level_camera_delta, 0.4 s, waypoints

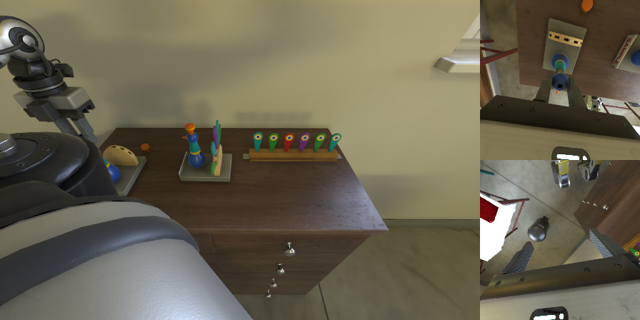R 308 94 -48, 0 100 0, -71 0 70, 110. L -378 276 360, 0 100 0, 100 0 -3, 29. Base. Head 45 44. Camera 446, 0 69 72, 100 0 0

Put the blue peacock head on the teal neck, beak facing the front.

L500510500500500500471 B500500500 E499500
